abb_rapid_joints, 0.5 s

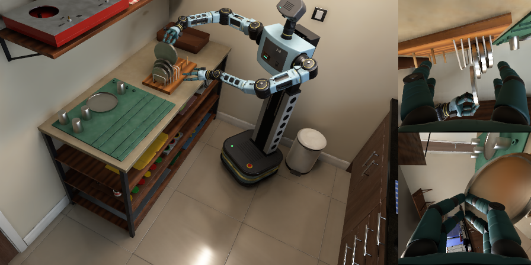R joints 66 84 -72 74 -12 42 -86, 601 -476 1141, 83 52 -21, -17 -11 -98, 0, tips 19 -5 130, 19 8 131, -19 7 131, -19 -7 131. L joints 61 -12 -90 60 21 -17 -57, 503 -314 968, 43 -82 -37, 90 39 19, 112, tips 19 66 131, 19 -66 131, -19 -66 131, -19 66 131. Torso joints 745. Base. Camera 1424 1068 2128, -42 -55 -72, -85 53 10
T_ROB_R: MoveAbsJ [66.1,84.3,-71.5,74.4,-12.2,42.4,-85.9], vmax, fine, tool0;
T_ROB_R: g_MoveTo 0.0;
T_ROB_R: Set_thumb [18.9,-4.9,129.7];
T_ROB_R: Set_index [18.6,7.8,130.7];
T_ROB_R: Set_middle [-18.6,6.9,130.5];
T_ROB_R: Set_ring [-18.6,-6.5,130.9];
T_ROB_L: MoveAbsJ [61.4,-12.2,-90.1,60.1,21.4,-17.5,-57.1], vmax, fine, tool0;
T_ROB_L: g_MoveTo 111.7;
T_ROB_L: Set_thumb [18.6,66.1,131.1];
T_ROB_L: Set_index [18.6,-66.1,131.0];
T_ROB_L: Set_middle [-18.6,-66.1,131.0];
T_ROB_L: Set_ring [-18.6,66.1,131.0];
Set_torso [745.2];
Set_base [0.0,0.0,0.0];

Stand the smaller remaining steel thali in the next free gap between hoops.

T_ROB_R: MoveAbsJ [65.1,84.0,-71.7,74.0,-11.3,42.3,-87.6], vmax, fine, tool0;
T_ROB_R: Set_thumb [18.0,8.3,122.5];
T_ROB_R: Set_index [18.6,-13.4,119.5];
T_ROB_R: Set_middle [-18.6,-13.9,119.3];
T_ROB_R: Set_ring [-18.6,13.5,119.9];
T_ROB_L: MoveAbsJ [61.4,-12.2,-90.1,60.2,21.3,-17.5,-57.1], vmax, fine, tool0;
T_ROB_L: Set_thumb [18.6,66.1,131.0];
T_ROB_L: Set_index [18.6,-66.2,131.0];
T_ROB_L: Set_middle [-18.6,-66.2,131.0];
T_ROB_L: Set_ring [-18.6,66.2,131.0];
Set_base [0.1,0.0,0.0];
